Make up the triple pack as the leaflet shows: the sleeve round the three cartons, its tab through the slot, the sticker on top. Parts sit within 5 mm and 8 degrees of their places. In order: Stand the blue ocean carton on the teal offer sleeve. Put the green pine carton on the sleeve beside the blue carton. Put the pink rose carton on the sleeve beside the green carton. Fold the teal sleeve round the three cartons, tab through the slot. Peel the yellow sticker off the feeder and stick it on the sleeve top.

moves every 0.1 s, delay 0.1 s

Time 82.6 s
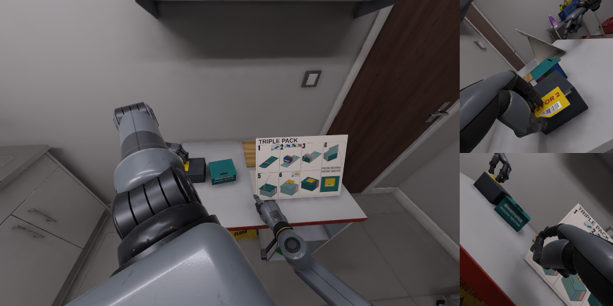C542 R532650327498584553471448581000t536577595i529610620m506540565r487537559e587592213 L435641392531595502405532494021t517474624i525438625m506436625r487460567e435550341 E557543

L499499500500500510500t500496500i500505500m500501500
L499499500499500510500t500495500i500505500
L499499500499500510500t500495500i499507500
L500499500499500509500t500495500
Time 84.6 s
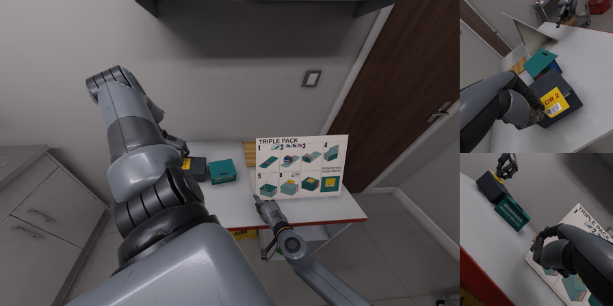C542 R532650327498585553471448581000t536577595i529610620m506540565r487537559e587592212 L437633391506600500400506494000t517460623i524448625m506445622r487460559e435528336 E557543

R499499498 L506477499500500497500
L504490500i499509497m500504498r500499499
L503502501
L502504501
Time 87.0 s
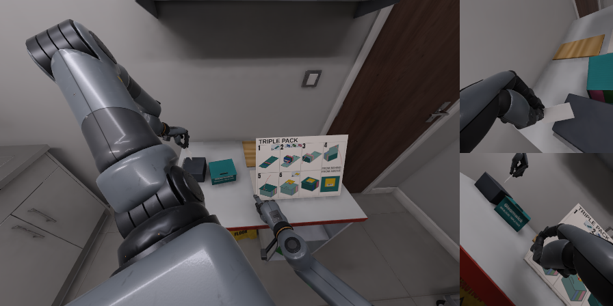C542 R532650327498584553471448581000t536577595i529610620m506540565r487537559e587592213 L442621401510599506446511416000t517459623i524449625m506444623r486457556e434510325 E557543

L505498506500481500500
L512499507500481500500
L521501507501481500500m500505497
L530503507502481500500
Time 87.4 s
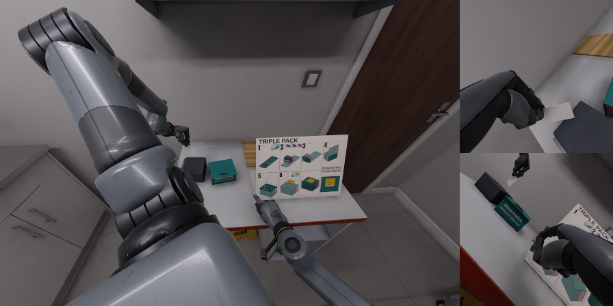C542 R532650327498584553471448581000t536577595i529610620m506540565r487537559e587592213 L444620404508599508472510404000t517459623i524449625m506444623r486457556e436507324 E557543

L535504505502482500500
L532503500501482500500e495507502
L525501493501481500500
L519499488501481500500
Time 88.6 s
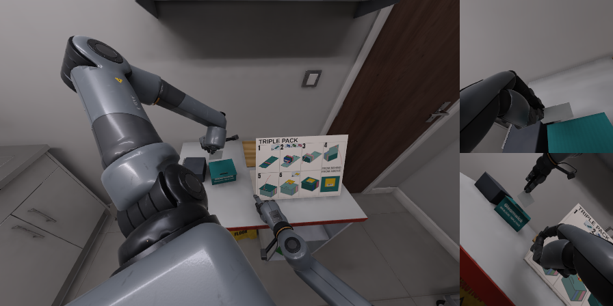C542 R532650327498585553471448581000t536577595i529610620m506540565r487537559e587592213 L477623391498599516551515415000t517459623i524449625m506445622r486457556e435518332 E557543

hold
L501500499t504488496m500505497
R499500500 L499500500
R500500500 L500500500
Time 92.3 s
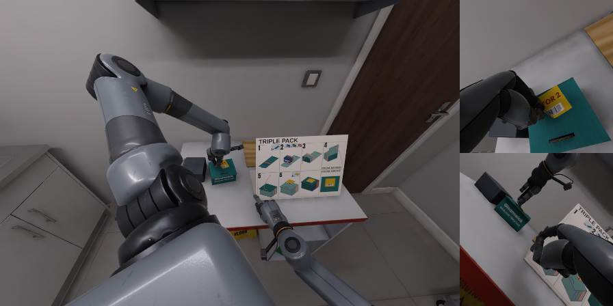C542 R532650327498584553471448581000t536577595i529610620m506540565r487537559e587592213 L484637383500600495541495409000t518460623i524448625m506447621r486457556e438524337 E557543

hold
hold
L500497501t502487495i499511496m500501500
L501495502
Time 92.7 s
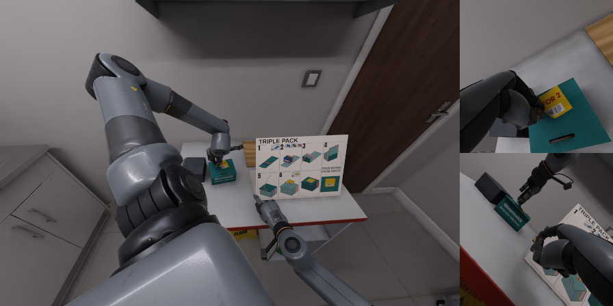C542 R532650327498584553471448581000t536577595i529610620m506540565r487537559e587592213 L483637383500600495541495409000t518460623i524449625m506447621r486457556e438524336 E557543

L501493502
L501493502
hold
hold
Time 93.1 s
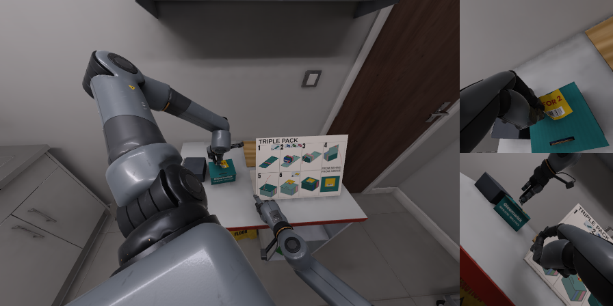C542 R532650327498584553471448581000t536577595i529610620m506540565r487537559e587592213 L484634384500600495541495409000t517461623i524449625m506447621r486457556e437523336 E557543

L499500500
hold
hold
hold
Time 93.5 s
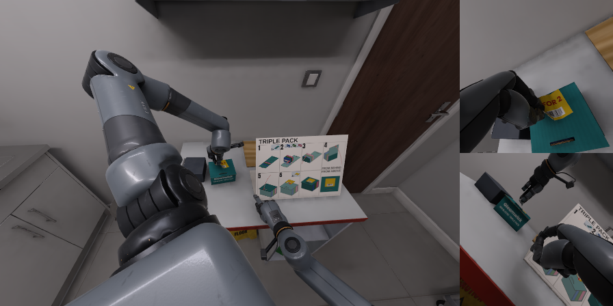C542 R532650327498584553471448581000t536577595i529610620m506540565r487537559e587592213 L484634384500600495541495409000t517461623i524449625m506447621r486457556e437523336 E557543

L501500501
L503501501
L504502501
L504503501
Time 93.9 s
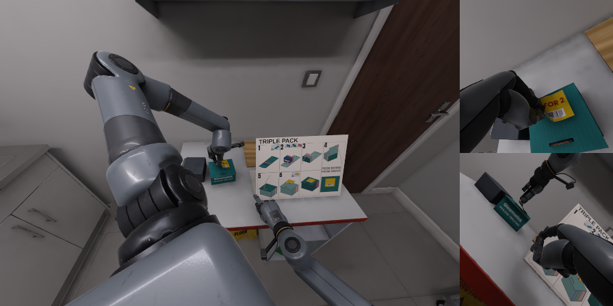C542 R532650327498584553471448581000t536577595i529610620m506540565r487537559e587592213 L485634384500600495541495409000t517461623i524450625m506446622r486457556e438524336 E557543

hold
L501500500
hold
hold
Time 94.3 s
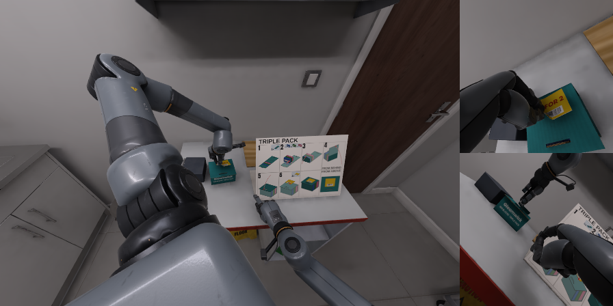C542 R532650327498584553471448581000t536577595i529610620m506540565r487537559e587592213 L485635384500600495541495409000t517461623i524450625m506446622r486457556e438524337 E557543

B500500501
R499500500 L502500500 B501500503
R497500501500499500500 L502500499500501500500 B502500507
R496500502 L502500498 B503500511
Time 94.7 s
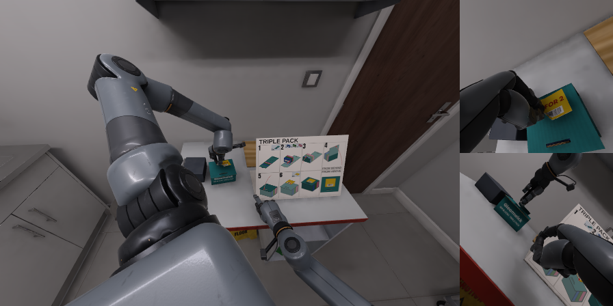C542 R532650327498584553471448580000t536577595i529610620m506540565r487537559e587592213 L486635385500600495541495409000t517461623i524450625m506446622r486457556e438524337 E557543

R495500502500499500500 L502500498500501500500 B504500514
R494500502500498500500 L505500497500502500500 B505500517
R494500502 L508500496500502500500 B506500519
R496500502500499500500 L510500496500503500500 B507500520
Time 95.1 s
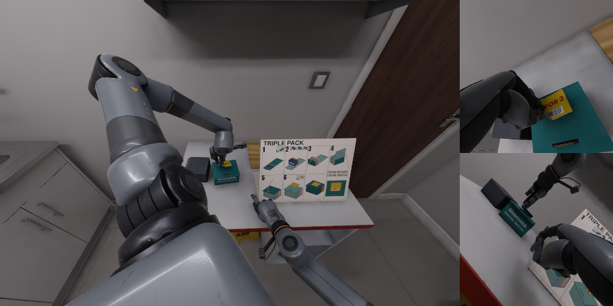C542 R529650328496584553469448580000t536577595i529610620m506540565r487537559e586592213 L487635383500600495539495408000t517461623i524450625m506446622r486457556e439525337 E557543

R498500501 L513500496500503500500 B507500521
R499500501 L516500495500503500500 B507500522
R498499501500499500500 L516500495500504499500 B507500523
L516500495500504500500 B507500523
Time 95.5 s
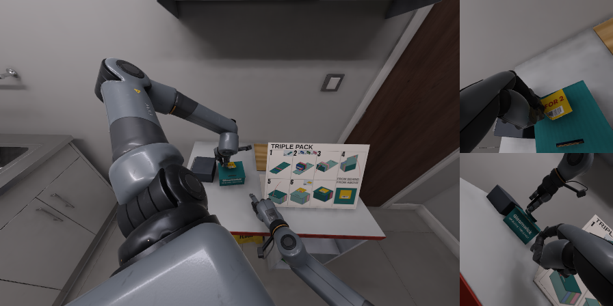C542 R528650329496585553468448580000t536577595i529610620m506540565r487537559e585593214 L493635381500600495534495406000t517461623i524450625m506446622r486457556e440527339 E557543

R499500500 L517500495500504500500 B507500522
L518500495500504500500 B507500520
R502500499 L518500494500504500500 B506500519
R503499499500501500500 L517500494500504500500 B506500517
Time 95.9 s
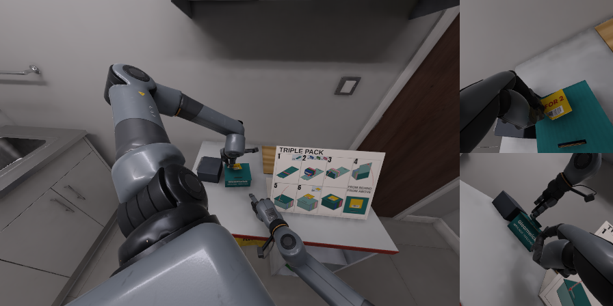C542 R528650329496585553468448579000t536577595i529610620m506540565r487537559e585593214 L501635379499600495529495404000t517461623i524450625m506446622r486457556e441529340 E557543

R503499498 L515499495500504500500 B505500514
R503500498500501500500 L514499496500504500500 B504500511
R505500498 L514500496500503500500 B502500508
R505500498500502500500 L511500497500502500500 B502500505
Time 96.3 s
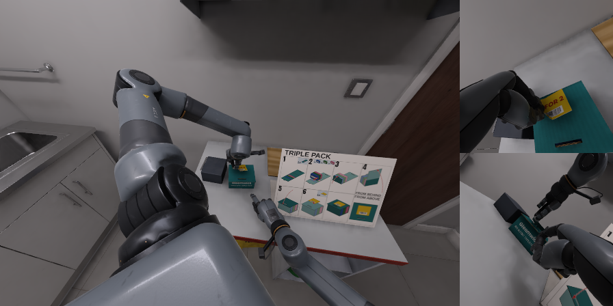C542 R529650328496585553469448580000t536577595i529610620m506540565r487537559e586592214 L507635377499600495523495403000t517461623i524450625m506446622r486457556e443532342 E557543

R505500497 L509500498500502500500
R505500497500501500500 L508500498
R504500498500501500500 L506500499500501500500
L503499500
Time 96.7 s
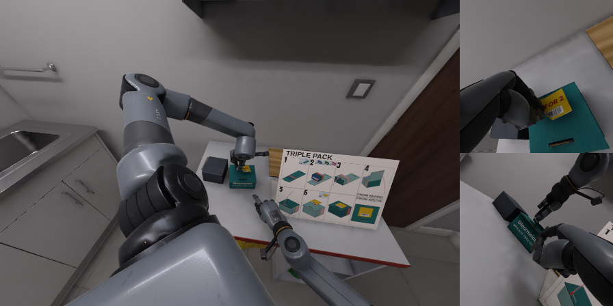C542 R532650327497585553471448580000t536577595i529610620m506540565r487537559e587592213 L511635376499600495521495402000t517461623i524450625m506446622r486457556e444535344 E557543

R501500499 L502499500
hold
hold
L499500500
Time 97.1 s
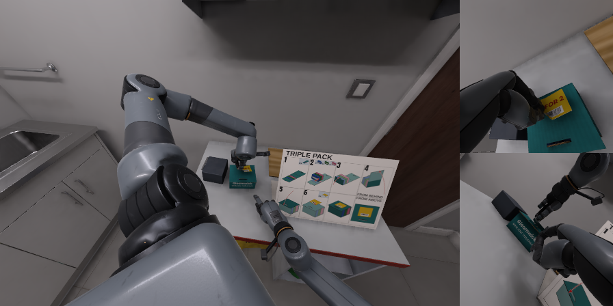C542 R532650327498585553471449581000t536577595i529610620m506540565r487537559e587592212 L512635376499600495520495402000t517461623i524450625m506446622r486457556e445535344 E557543

R499499500
hold
R500500500
L499500499500501500500
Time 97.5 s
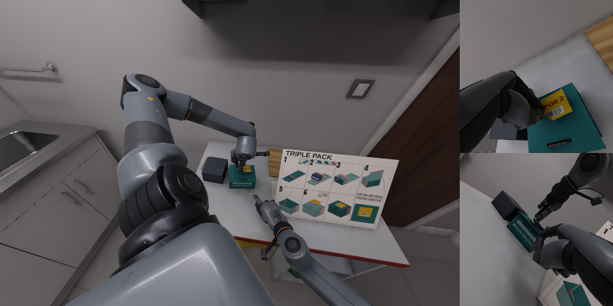C542 R532650327498585553471448581000t536577595i529610620m506540565r487537559e587592213 L512635376499600495520495402000t517461623i524450625m506446622r486457556e445535344 E557543

L498500499500503500500
L496500498500505500500
L495500498500507500500
L496500498500506500500t502486495i499508497m500503499
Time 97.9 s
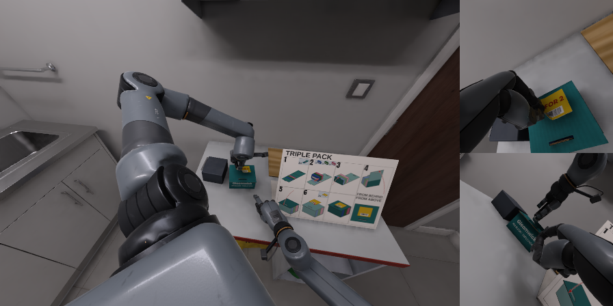C542 R532650327498585553471448581000t536577595i529610620m506540565r487537559e587592212 L510635376498600495515495401000t517461623i524450625m506446622r486457556e444534343 E557543

L497501499500503500500
L499501500500501500500
L500500500
hold
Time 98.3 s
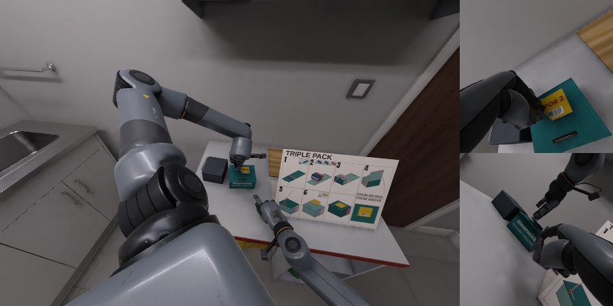C542 R532650327498585553471449581000t536577595i529610620m506540565r487537559e587592212 L509635376498600495510495401000t517460623i524450625m506446622r486457556e443532342 E557543

hold
L500501499
L500502498
L500503498
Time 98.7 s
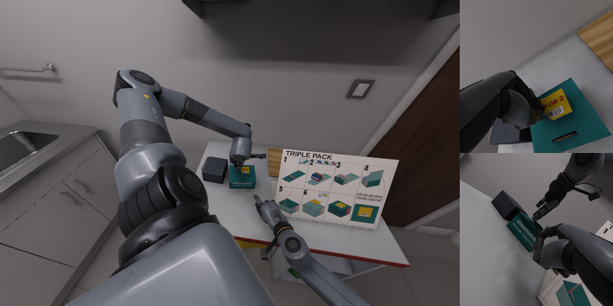C542 R532650327498585553471448581000t536577595i529610620m506540565r487537559e587592212 L510635376498600495511495401000t517460623i524450625m506446622r486457556e443532342 E557543

L500504498
L500504499500499500500
L500503500
hold
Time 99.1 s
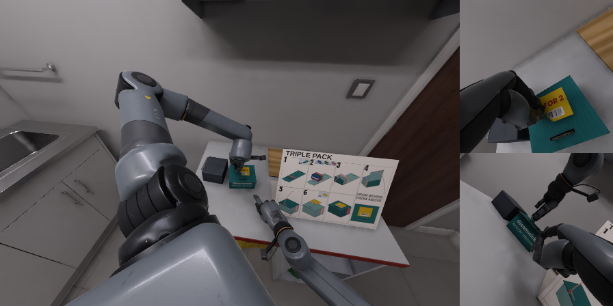C542 R532650327498585553471449581000t536577595i529610620m506540565r487537559e587592212 L509637375498600495511495401000t517460623i524450625m506446622r486457556e443533343 E557543

hold
hold
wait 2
L501500500
hold
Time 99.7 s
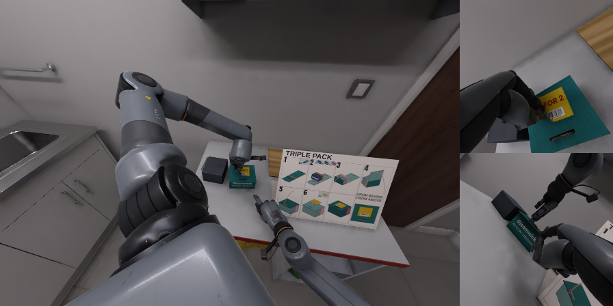C542 R532650327498585553471449581000t536577595i529610620m506540565r487537559e587592212 L510637375498600495512495401000t517460623i524450625m506446622r486457556e443534343 E557543

hold
hold
L501500500498499500500
L500501500496498500500
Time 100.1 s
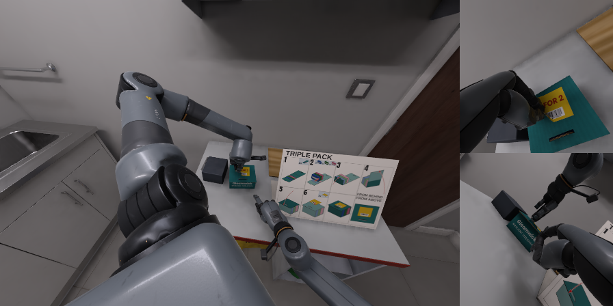C542 R532650327498585553471449581000t536577595i529610620m506540565r487537559e587592212 L510637375498600495512495401000t517460623i524450625m506446622r486457556e443534343 E557543

L500503501494497500500
L500505501492497500500
L500506501494497501500
L500506500496498501500m500504498
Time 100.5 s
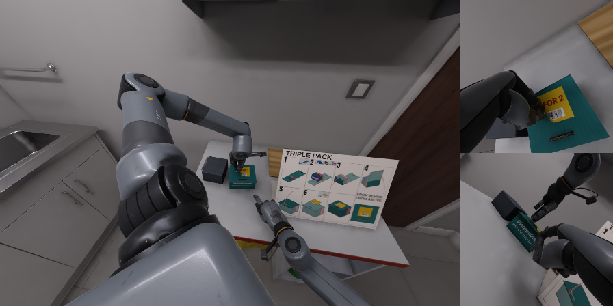C542 R532650327498585553471448581000t536577595i529610620m506540565r487537559e587592213 L510638376498599485516486402000t516460623i524450625m506446622r486457556e444535343 E557543

L501507499
L501507499499500500500
L501506498
hold
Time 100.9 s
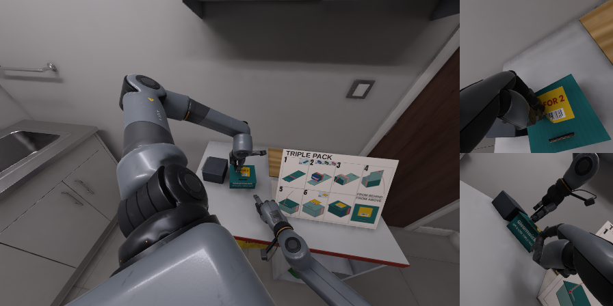C542 R532650327498585553471448581000t536577595i529610620m506540565r487537559e587592213 L510639376498599483517484403000t516460623i524450625m506445622r486457556e445536344 E557543

Lt504488496m500506497
hold
Lt503491497i500506498m500504498
Lt501497499i500502499m500501499
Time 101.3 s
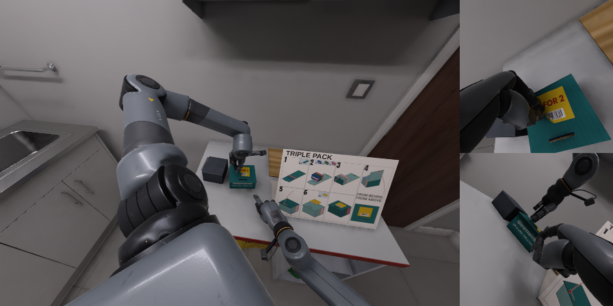C542 R532650327498585553471448581000t536577595i529610620m506540565r487537559e587592213 L510639376498599483517484403000t516460623i524450625m506445622r486457556e444535344 E557543

L501505497t500501500i500499500m500499500
Lt500501500m500499500
Lt501502500i500497501m500498500
Lt501503500i501493502m500497500
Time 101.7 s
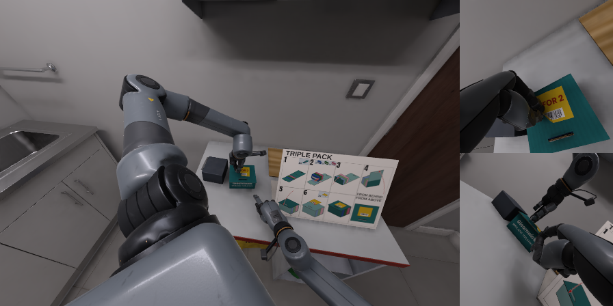C542 R532650327498585553471448581000t536577595i529610620m506540565r487537559e587592213 L510639376498599483518484403000t515461623i524450625m506444622r486457556e444535344 E557543

Lt501507501i500496499m500494501r500501502
Lt502515501i502479498m500487502r500501505
Lt503519501i502476498m500487502r500501505
Lt504518500i502477497r500501505
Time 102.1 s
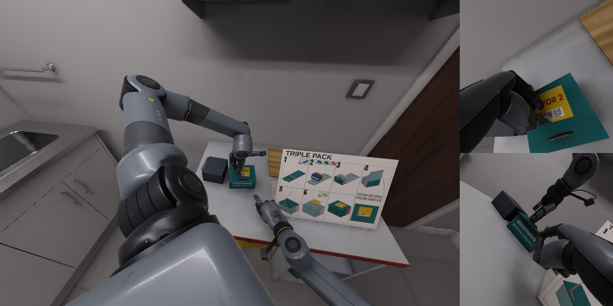C542 R532650327498585553471448581000t536577595i529610620m506540565r487537559e587592213 L510639375498599483517484403014t514470623i525442623m506436622r487458560e444536344 E557543

Lt504515500i502479499m500490503r500501505
Li502483501m500490503r500501504
Lt501503500i501487503m500495502r500501503
Lt499499501i500497505m500498502
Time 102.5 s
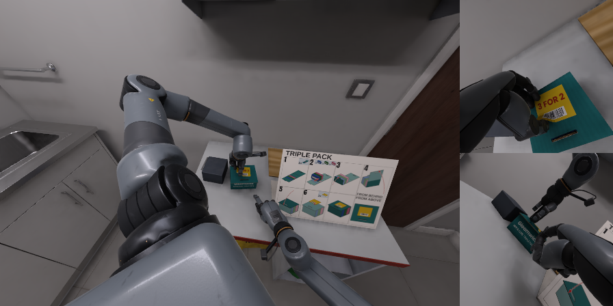C542 R532650327498585553471448581000t536577595i529610620m506540565r487537559e587592213 L510639375498599483517484403039t519483623i526425620m506430623r487460565e444536344 E557543

L500504500t498498501i500501504
Lt499499500
Li500502501
Lt500498500i500500501m500501500
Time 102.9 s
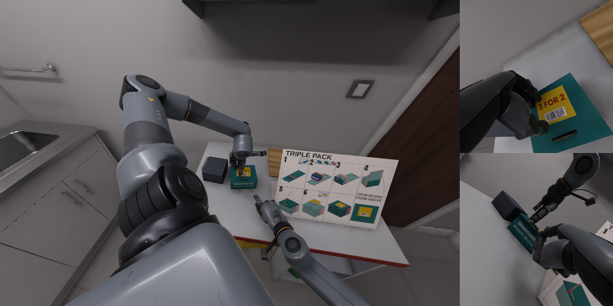C542 R532650327498585553471448581000t536577595i529610620m506540565r487537559e587592213 L510639376499599484517485403036t517481624i526428624m506429625r487460566e444535344 E557543

L499506497t500489498i500502500m500505498r500500499
Lt502477495i499508499m500511496r500500497
L499506497t503468489i499515497m500515494
Lt502479493i499512498m500508497r500500497
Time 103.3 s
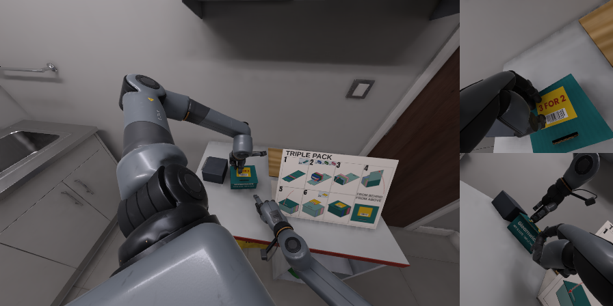C542 R532650327498585553471448581000t536577595i529610620m506540565r487537559e587592213 L510639375499599484517485403013t518465621i525433623m506438622r487460564e444535344 E557543

Lt498517505i501493503m500490504r500500503
Li501487504
Li501485503m500490503
Li501485503
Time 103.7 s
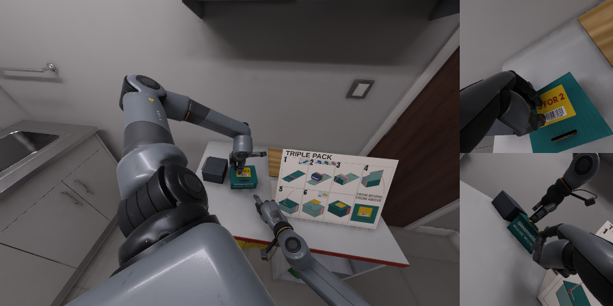C542 R532650327498585553471448581000t536577595i529610620m506540565r487537559e587592213 L510639375499599483517484403020t517472623i525438623m506433624r487460566e444536344 E557543

Li501485502m500498500
Li501485502
L499504502496500501500i501484502
L499505503493500501500i501484502
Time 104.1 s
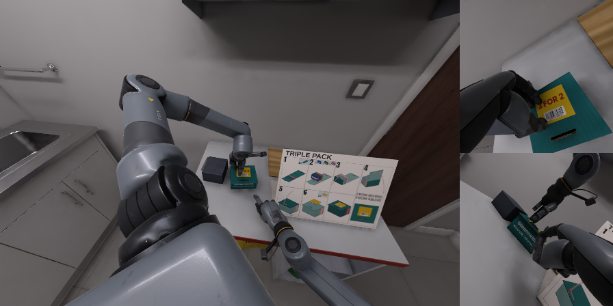C542 R532650327498585553471448581000t536577595i529610620m506540565r487537559e587592213 L510639375499598483517483403028t516476624i525434623m506430624r487460567e444536344 E557543

L499505504490500501500i501484502
L499506505487500501500
L498507505486500501500i501484503
L498508505486500501500i502483503
